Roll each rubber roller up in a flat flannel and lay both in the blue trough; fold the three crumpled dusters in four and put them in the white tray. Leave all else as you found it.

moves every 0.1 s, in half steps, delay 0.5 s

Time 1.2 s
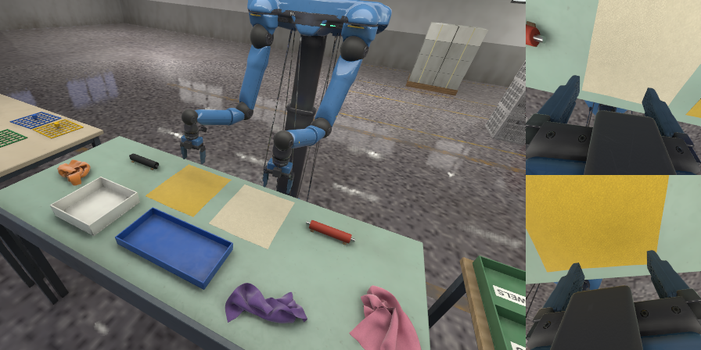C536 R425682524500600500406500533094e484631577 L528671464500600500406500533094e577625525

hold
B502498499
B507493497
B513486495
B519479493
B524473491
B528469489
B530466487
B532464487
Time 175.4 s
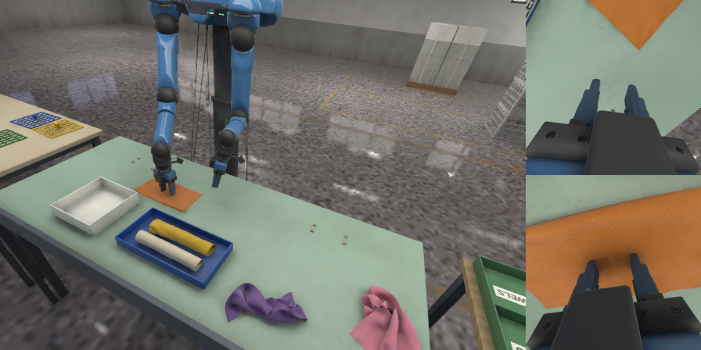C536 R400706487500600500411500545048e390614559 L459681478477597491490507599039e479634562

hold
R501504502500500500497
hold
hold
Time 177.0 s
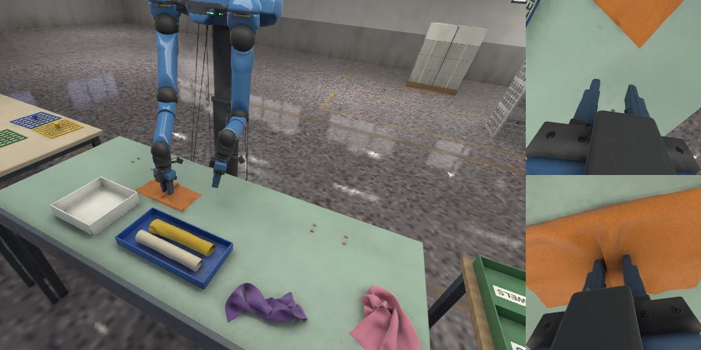C536 R400706487500600500411500545028e390615559 L459681478477597491490507599039e479634562

hold
R501504502500498500496
hold
hold
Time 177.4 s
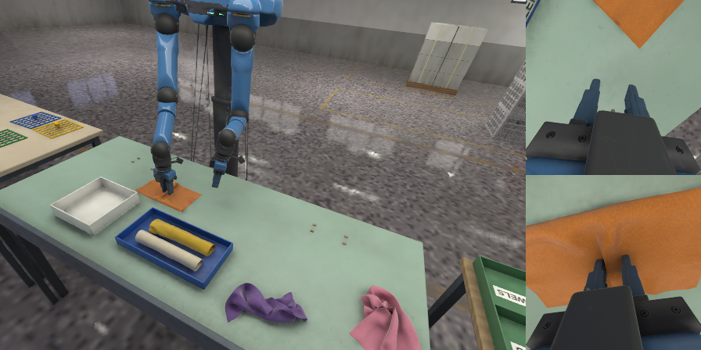C536 R400706487500600500411500545026e390615559 L459681478477597491490507599039e479634562

hold
R499504503
hold
R499504503502500499496
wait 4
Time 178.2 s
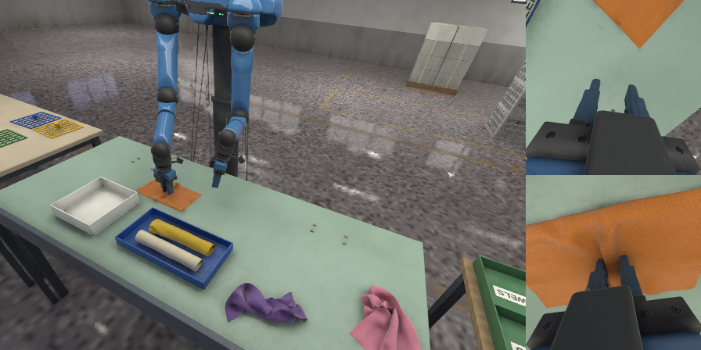C536 R400706487500600500410500544022e390615559 L459681478477597491490507599039e479634562

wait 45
R501504502500500500495
hold
hold
hold
hold
hold
R499504503500500500496
hold
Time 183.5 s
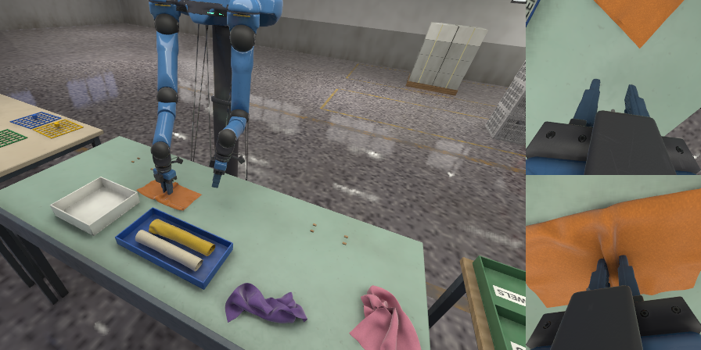C536 R400706487500600500410500544018e390615559 L459681478477597491490507599039e479634562

hold
hold
R501504502500500500495
hold
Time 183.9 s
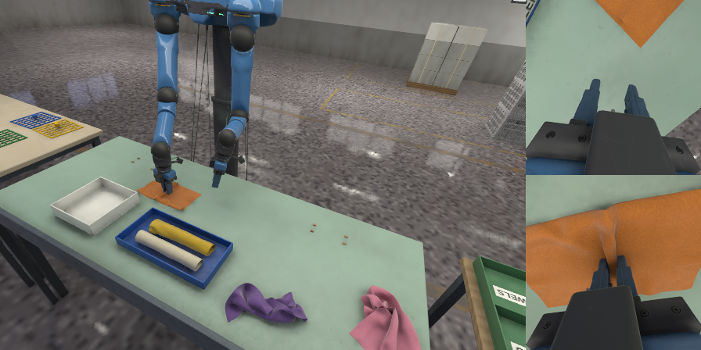C536 R400706487500600500410500544013e390615559 L459681478477597491490507599039e479634562

hold
hold
hold
hold
hold
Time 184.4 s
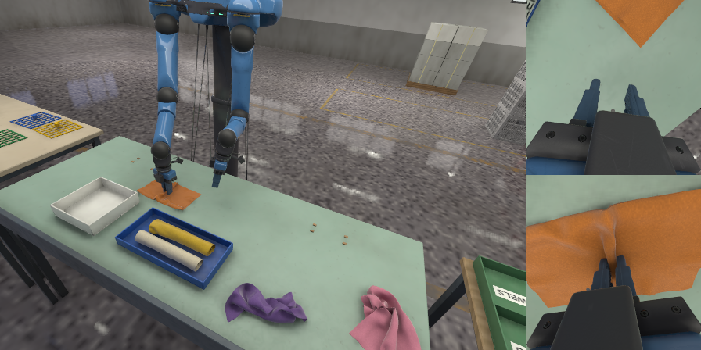C536 R400706487500600500410500544012e390615559 L459681478477597491490507599039e479634562

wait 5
R499502503
R499500503
R501498502
R501496502
R501494502
R500492500
R500488500
R500484500
R500480500
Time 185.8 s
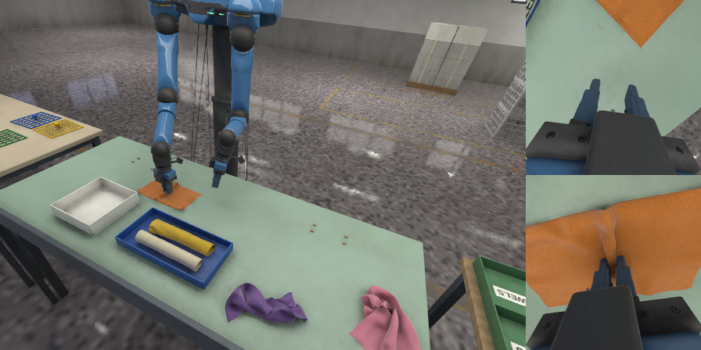C536 R400706487500600500410500544012e390615560 L459681478477597491490506599039e479634562

R500476500
R500472500
R499472503
R499478503
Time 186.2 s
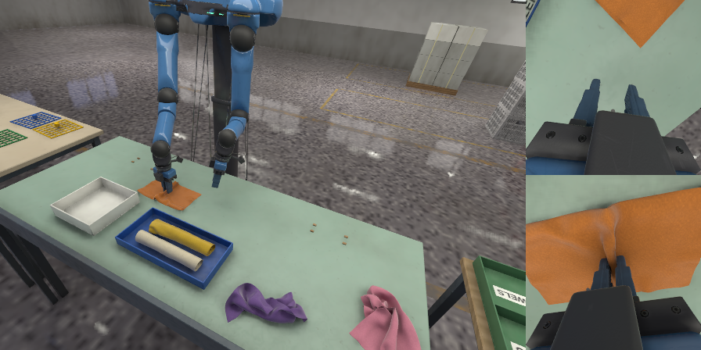C536 R400704487500600500410500544012e390616561 L459681478477597491490507599039e479634562

R500484500
R501490497
hold
hold
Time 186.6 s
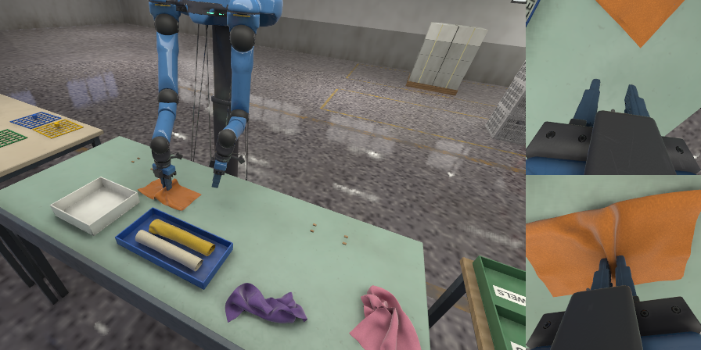C536 R400699487500600500410500544012e389618563 L459681478477597491490506599039e479634562

hold
hold
R499510503
R499522503
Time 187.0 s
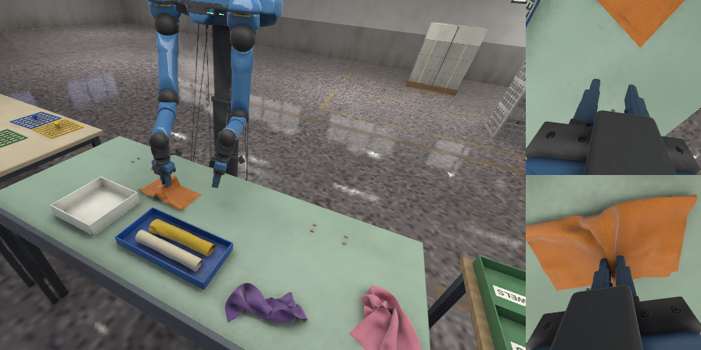C536 R400695487500600500410500544012e389619565 L459681478477597491490507599039e479634562

R500526500
R500524500
R500526500
R500524500
R500518500
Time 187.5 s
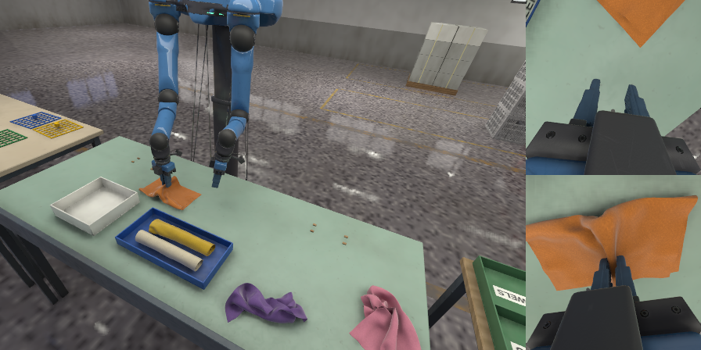C536 R400695487500600500410500544012e389619564 L459681478477597491490507599039e479634562

R500512500
R500510500
R500510500
hold
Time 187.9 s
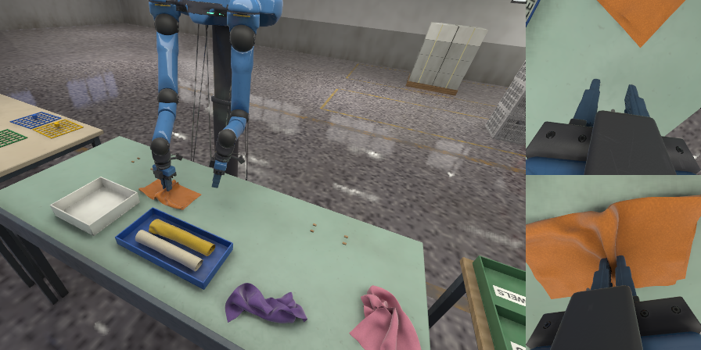C536 R400702487500600500410500544012e389617562 L459681478477597491490507599039e479634562

R501502502500500500511
hold
hold
hold
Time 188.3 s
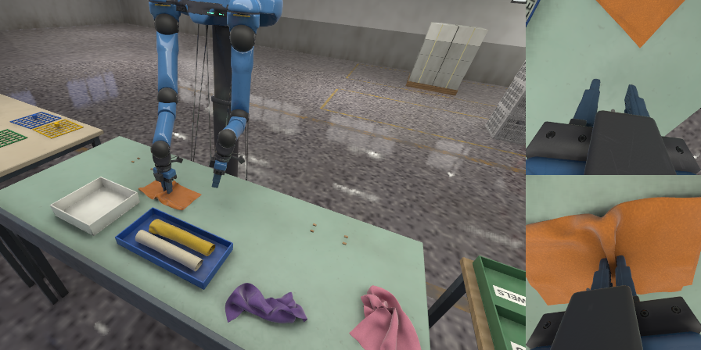C536 R400705487500600500410500544012e390616560 L459681478477597491490507599039e479634562

hold
L500500500
R498502501502500499511
hold
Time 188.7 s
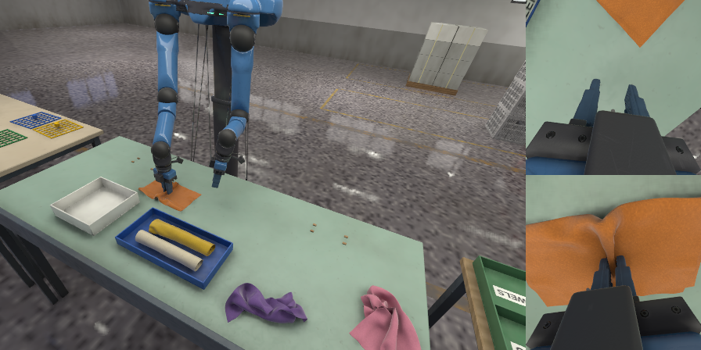C536 R400706487500600500410500544012e390615560 L459681478477597491490507599039e479634562

R498502501500500500511
hold
R501502502500500500509
hold
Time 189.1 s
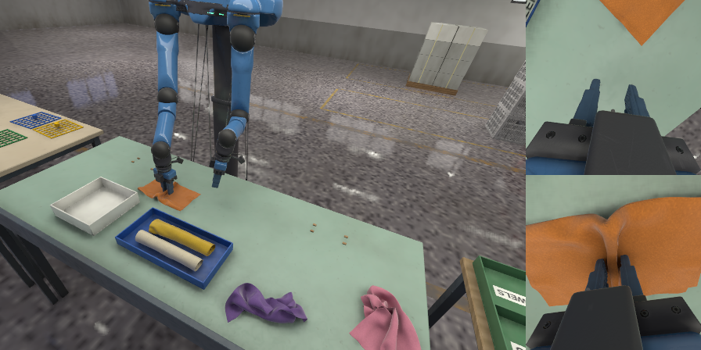C536 R400706487500600500410500544023e390615560 L459681478477597491490507599039e479634562

R501502502500500500509
hold
R499502503500500500510
hold
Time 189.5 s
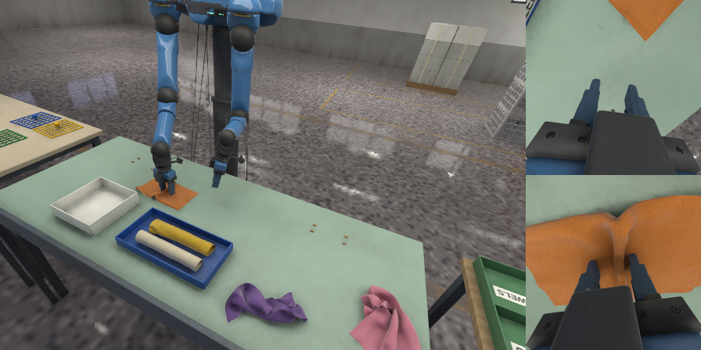C536 R400706487500600500410500544045e390615559 L459682478477597491490507599039e479634562

R499502503500500500509
hold
R500502500500500500509
hold
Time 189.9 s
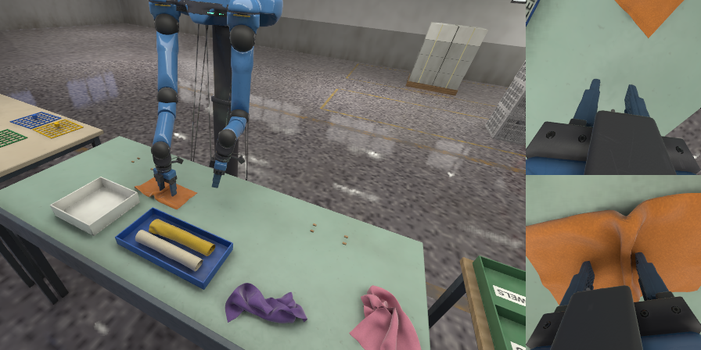C536 R400706487500600500410500544063e390615560 L459682478477597491490507599039e479634562

hold
hold
hold
R501500502
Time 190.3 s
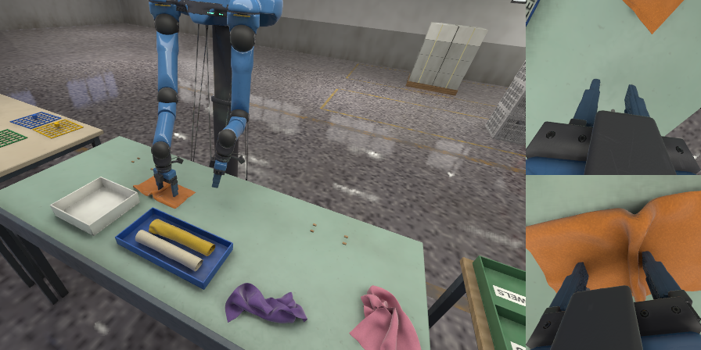C536 R400706487500600500410500544082e390615560 L459682478477597491490507599039e479634562

R501498502
R502482506
R504464511
R507456515
R507454516
R507454515
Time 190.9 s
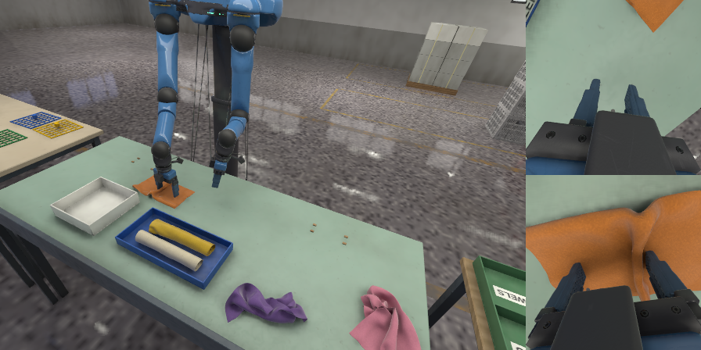C536 R400706487500600500410500544091e390615560 L459682478477597491490507599039e479634562

R506456513
R506456513
R506460513
R505476509
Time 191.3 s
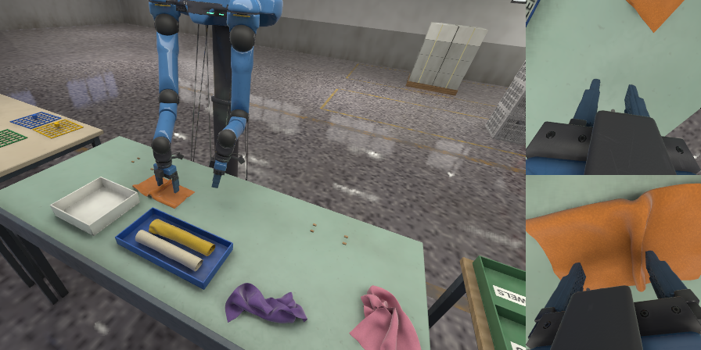C536 R401700489500600500410500544091e389619566 L459682478477597492490506599039e479634562

hold
hold
hold
hold
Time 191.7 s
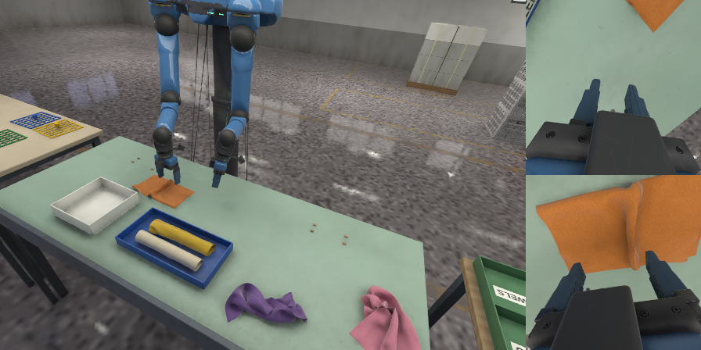C536 R402689492500600499410500544091e389623571 L459682478477597491490506599039e479634562

hold
R487514498500500500495
R475532495500500500489
R469542495
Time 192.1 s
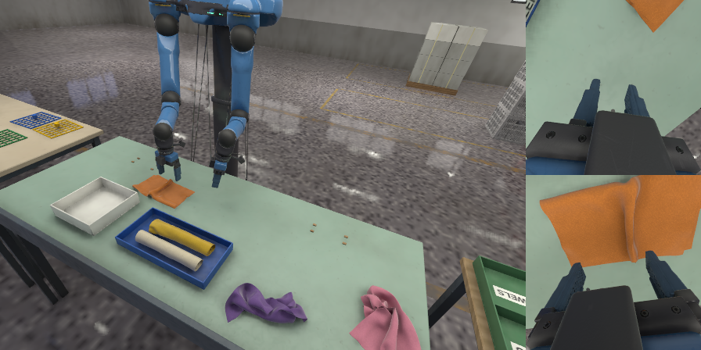C536 R403687493500600500410500544091e389623572 L459681478477597491490507599039e479634562

R467544494499500498486
R471542495
R480538498500500500500
R491532499
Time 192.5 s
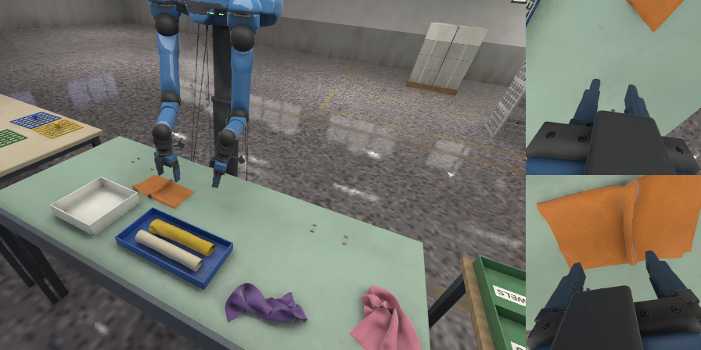C536 R401689493500600500410500544091e389623572 L459681478477597491490507599039e479634562

R497526499
R500520500
R501516502
R500514500
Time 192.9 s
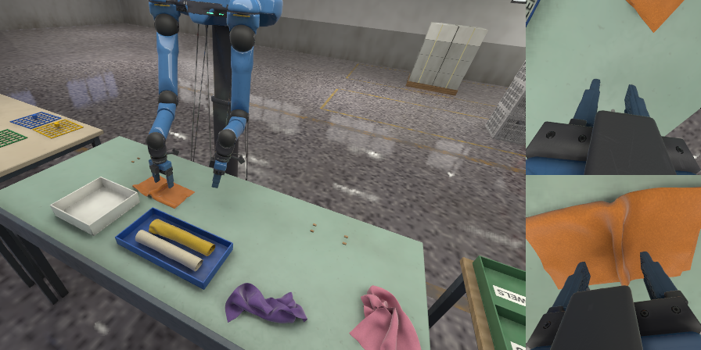C536 R395697492501600500410501544076e387622570 L459682478477597491490507599039e479634562

R500512500
R500508500
R501506502
R501506502
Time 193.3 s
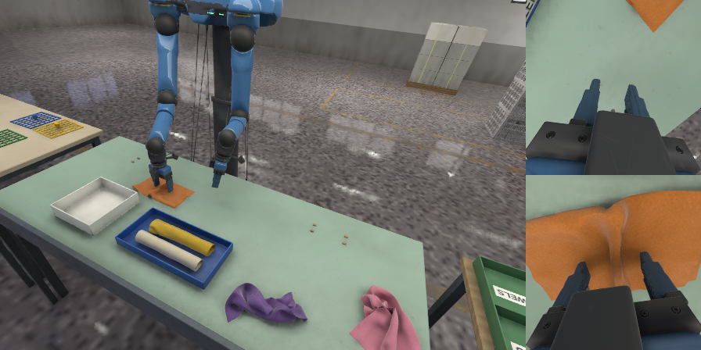C536 R394704492500600500410500544076e386621567 L459682478477597491490507599039e479634562

hold
hold
R501506502500500500495
hold
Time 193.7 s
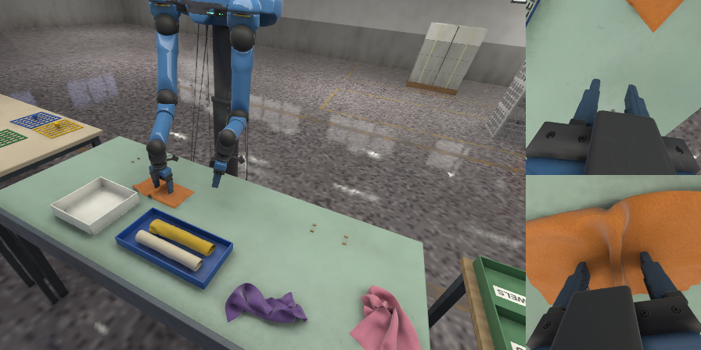C536 R394706492500600500410500544076e386620566 L459681478477597491490507599039e479634562

hold
hold
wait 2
R501506502502500499494
hold
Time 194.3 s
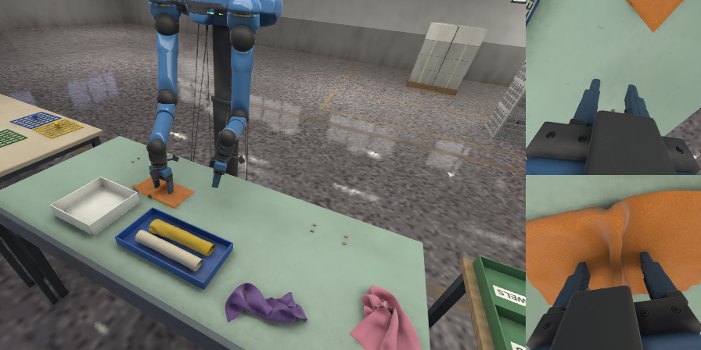C536 R394706492500600500410500544076e387620566 L459681478477597491490507599039e479634562

hold
hold
R499506504500500500495
hold
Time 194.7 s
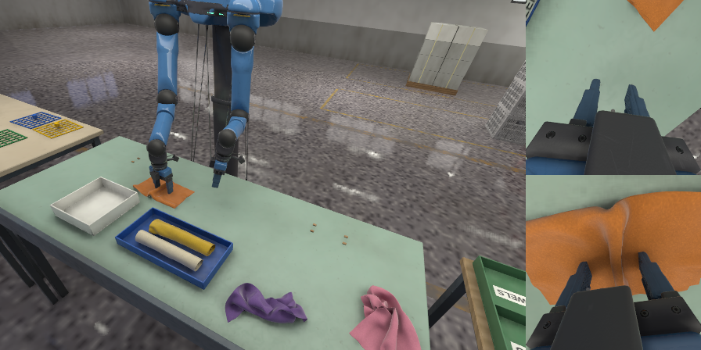C536 R394706491500600500410500544066e387620566 L459681478477597491490507599039e479634562

R501506504500500500497
hold
R499506504502500499497
hold
R499506504500502500497
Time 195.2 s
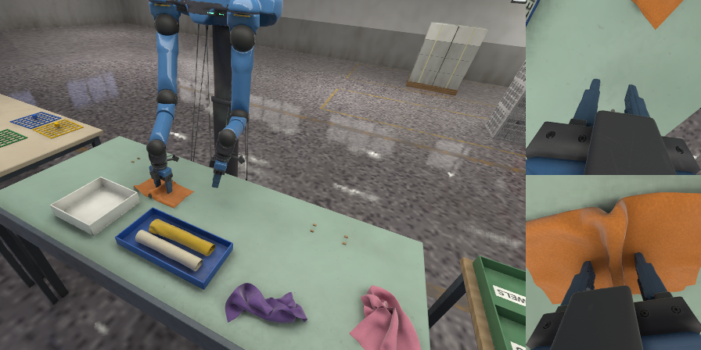C536 R394706491500600500410500544060e387620566 L459681478477597491490507599039e479634562

hold
R501506504502500499497
hold
hold
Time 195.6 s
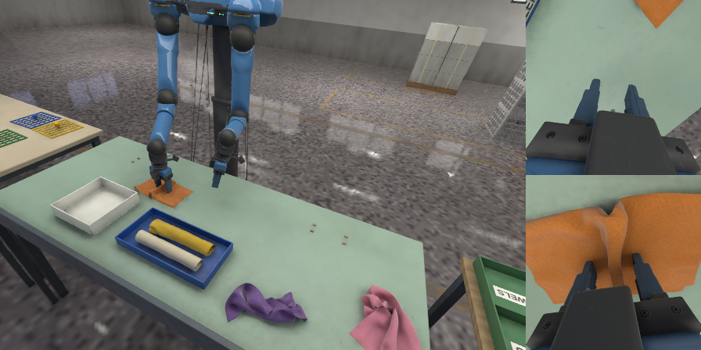C536 R394706491500600500410500544055e387620566 L459681478477597491490507599039e479634562

hold
hold
hold
hold
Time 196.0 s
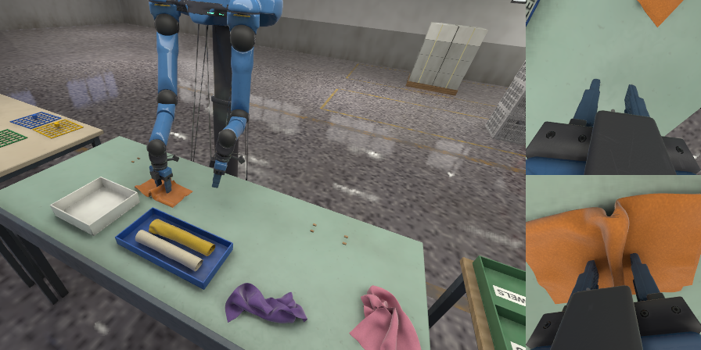C536 R394706492500600500411500545049e387620566 L459681478477597491490507599039e479634562

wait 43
R499506504500500500494
hold
hold
hold
hold
hold
R501506504502500499495
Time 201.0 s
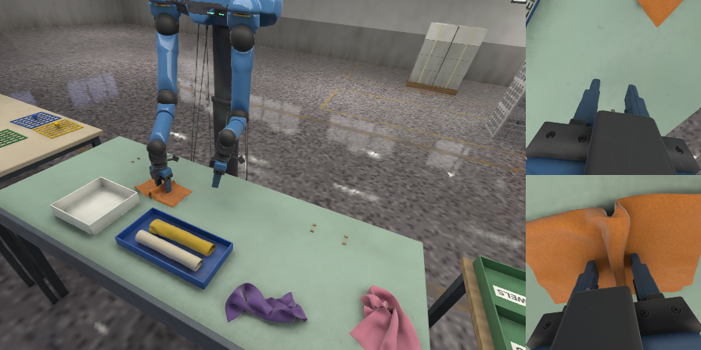C536 R394706491500600500411500545049e387620566 L459681478477597491490507599039e479634562

hold
R499506504500500500497
hold
R499506504500500500496
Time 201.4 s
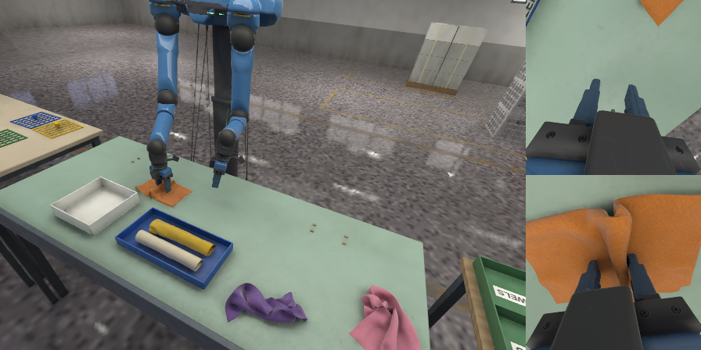C536 R394706492500600500411500545043e387620566 L459681478477597491490507599039e479634562

hold
hold
hold
hold
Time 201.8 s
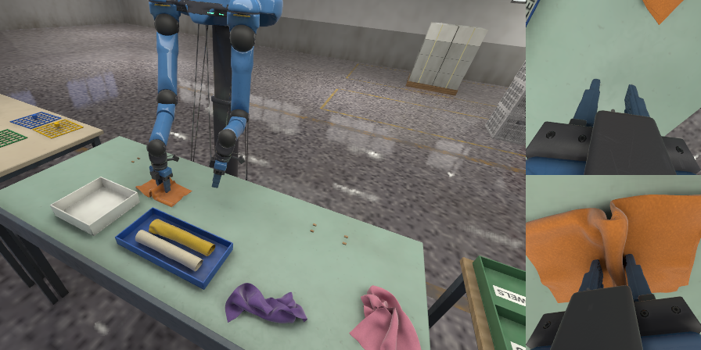C536 R394706492500600500411500545036e387620566 L459681478477597491490507599039e479634562

hold
R501506504502500499494
hold
R499506504502500499494
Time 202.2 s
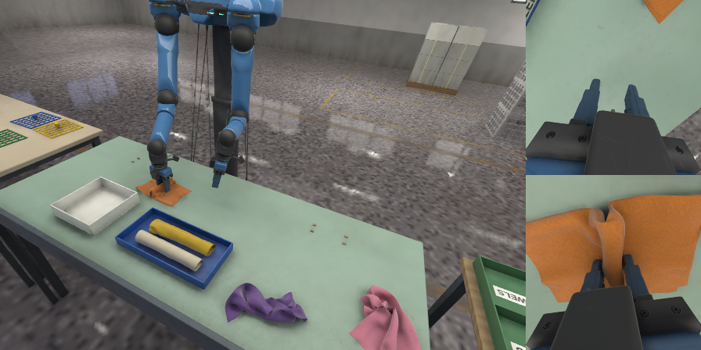C536 R394706492500600499411500545032e387620567 L459681478477597491490507599039e479634562

hold
R501506504500500500497
hold
R499506504502500499496
hold
R501506504500500500497
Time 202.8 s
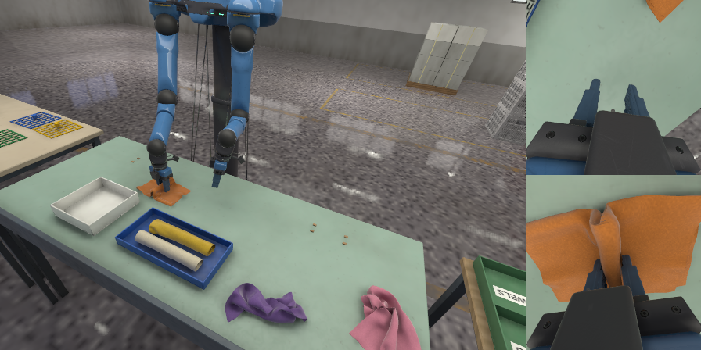C536 R394706492500600500411500545026e387620567 L459681478477597491490507599039e479634562

hold
R499506504502498499495
hold
hold
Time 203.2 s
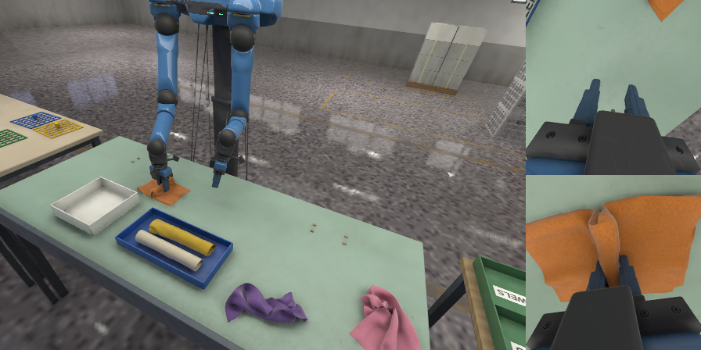C536 R394706492500600500411500545020e387620567 L459681478477597491490507599039e479634562

R501504504
R501504504500500500492
hold
hold
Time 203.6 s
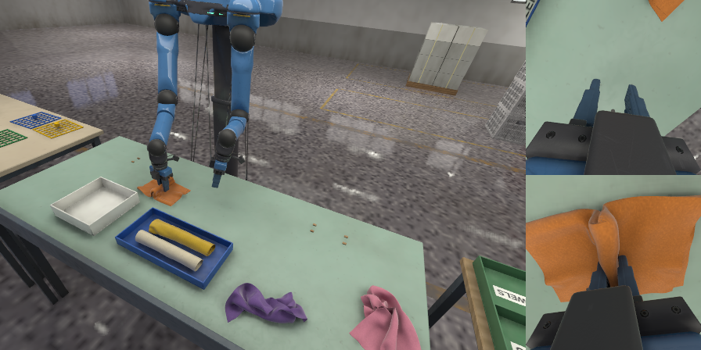C536 R394706492500600500410500544017e387620567 L459681478477597491490507599039e479634562

hold
R501504504502500499493
hold
hold
hold
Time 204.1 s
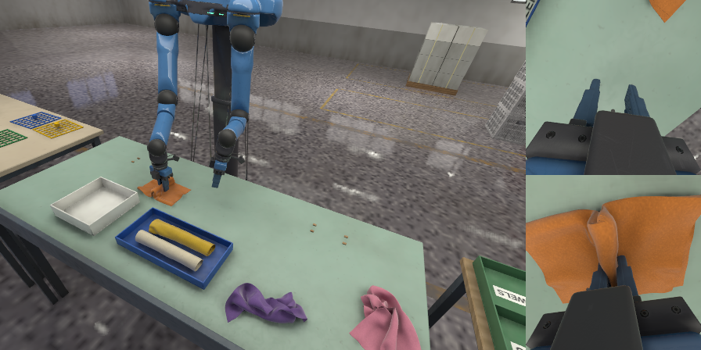C536 R394706492500600500410500544015e387621567 L459681478477597491490507599039e479634562

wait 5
R501500504
R501498504
R501494502
R500488500
R500482500
R499476503
R498472501
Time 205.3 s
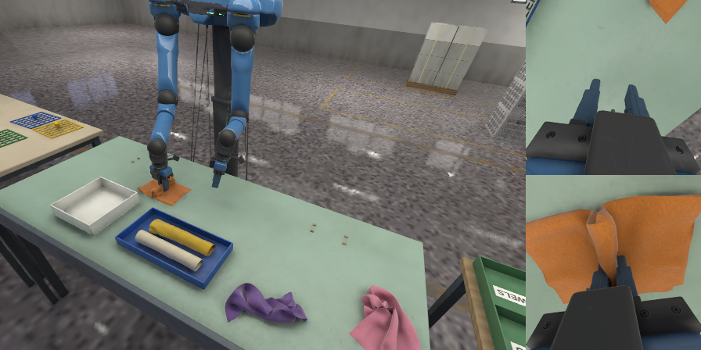C536 R394706492500600500410500544014e387621567 L459682478477597491490507599039e479634562

R500468500
R500464500
R500464500
R500470500
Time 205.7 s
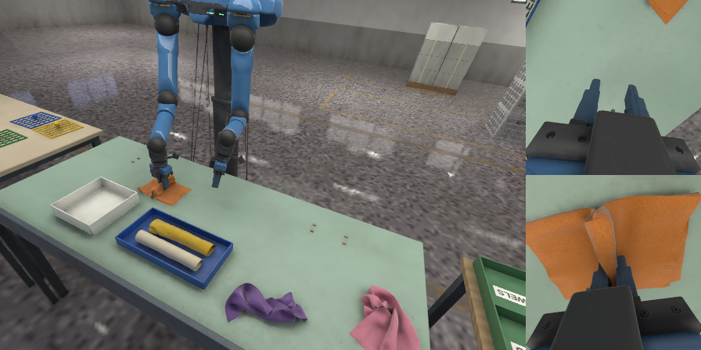C536 R394704492500600500410500544014e387621568 L459682478477597491490506599039e479634562

R501478502
R500488500
R500496500
hold
